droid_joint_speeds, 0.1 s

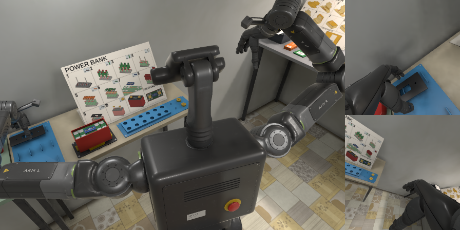R joints 138 68 -69 116 -79 110 -130, 360 -297 339, 0 0 -100, 100 0 0, 96, tips 15 -12 123, 21 106 124, 4 106 125, -13 107 122, -28 104 102. L joints 124 80 -119 79 82 -52 22, 532 593 49, 0 0 -100, -95 -32 0, 74, tips 15 -2 125, 24 -91 125, 6 -91 126, -10 -40 66, -21 -39 59. Torso joints 187. Base. Camera -308 160 761, 71 -18 -67, -27 -96 -2

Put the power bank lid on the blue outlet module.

[0.00, 0.00, 0.00, 0.00, 0.00, 0.00, 0.00, 0.00, 0.000, 0.000, 0.000, 0.000, 0.000, 0.000, 0.000, 0.000, 0.000, 0.000, 0.000, 0.000, 0.000, 0.000, 0.000, -0.03, -0.03, 0.00, -0.05, 0.03, 0.03, -0.03, 0.23, 0.000, 0.000, 0.000, 0.000, 0.000, 0.000, 0.000, 0.000, 0.000, 0.000, 0.000, 0.000, 0.000, 0.000, 0.000, 0.000, 0.000, 0.000, 0.00]
